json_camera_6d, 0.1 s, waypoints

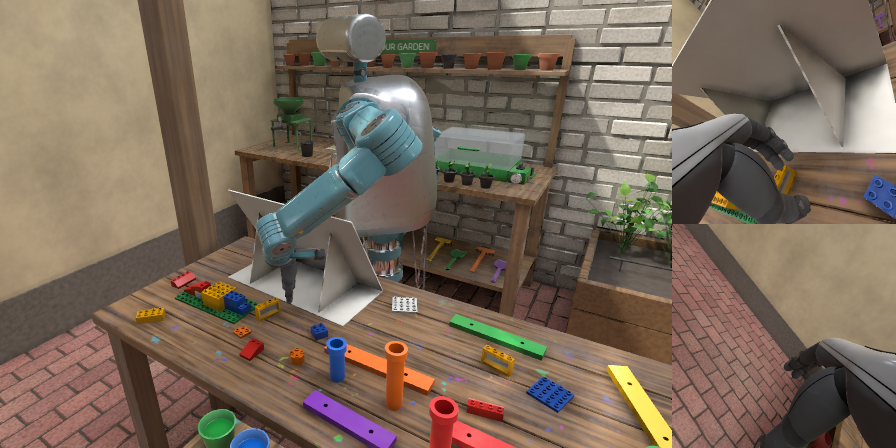R 99 -351 1908, 2 92 40, -94 -12 32, 96, tips 15 -12 123, 21 106 124, 4 106 125. L -111 158 1027, 2 92 39, 13 39 -91, 44, tips 15 -18 124, 24 -76 125, 6 -76 125. Base. Camera 654, -2 -92 -40
{"right": {"position": [0.099, -0.351, 1.908], "rotation": [-0.337, 0.381, -0.861, -0.941, -0.116, 0.317], "gripper": 0.096, "thumb": [0.015, -0.012, 0.123], "index": [0.021, 0.106, 0.124], "middle": [0.004, 0.106, 0.125]}, "left": {"position": [-0.111, 0.158, 1.027], "rotation": [0.992, -0.072, 0.108, 0.127, 0.389, -0.913], "gripper": 0.044, "thumb": [0.015, -0.018, 0.124], "index": [0.024, -0.076, 0.125], "middle": [0.006, -0.076, 0.125]}, "base": [0.000, 0.000, 0.000]}

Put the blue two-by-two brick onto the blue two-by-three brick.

{"right": {"position": [0.099, -0.351, 1.909], "rotation": [-0.329, 0.377, -0.866, -0.944, -0.113, 0.309], "gripper": 0.096, "thumb": [0.015, -0.012, 0.123], "index": [0.021, 0.106, 0.124], "middle": [0.004, 0.106, 0.125]}, "left": {"position": [-0.046, 0.183, 1.004], "rotation": [0.914, -0.179, 0.364, 0.405, 0.353, -0.844], "gripper": 0.044, "thumb": [0.015, -0.017, 0.124], "index": [0.024, -0.076, 0.125], "middle": [0.006, -0.076, 0.125]}, "base": [0.000, 0.000, 0.000]}
